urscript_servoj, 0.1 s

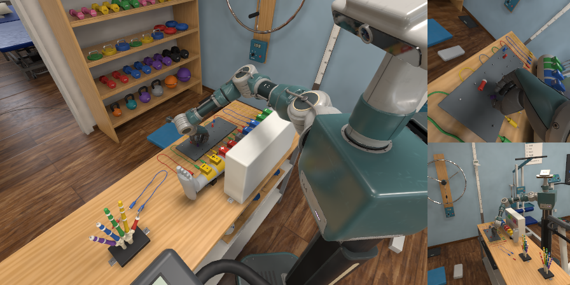R joints 57 73 -91 79 59 -83 142, 379 -569 805, 0 0 -100, -57 -82 0, 16, tips 15 32 124, 21 63 125, 4 64 125, -13 63 122, -28 65 109. Torso joints 748. Base. Camera 340 265 1577, -4 -73 -68, -100 6 -1
servoj([0.9957, 1.2726, -1.5933, 1.3765, 1.0348, -1.4552, 2.4714])
rq_move(212)
set_thumb([0.015, 0.032, 0.124])
set_index([0.021, 0.063, 0.125])
set_middle([0.004, 0.064, 0.125])
set_ring([-0.013, 0.063, 0.122])
set_little([-0.028, 0.065, 0.109])
set_torso([0.748])
set_base([0.000, 0.000, 0.0000])

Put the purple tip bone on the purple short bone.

servoj([0.9767, 1.2547, -1.5964, 1.3515, 1.0326, -1.4322, 2.4779])
rq_move(218)
set_thumb([0.015, 0.035, 0.123])
set_index([0.021, 0.061, 0.125])
set_middle([0.004, 0.063, 0.125])
set_ring([-0.013, 0.058, 0.122])
set_little([-0.028, 0.060, 0.109])
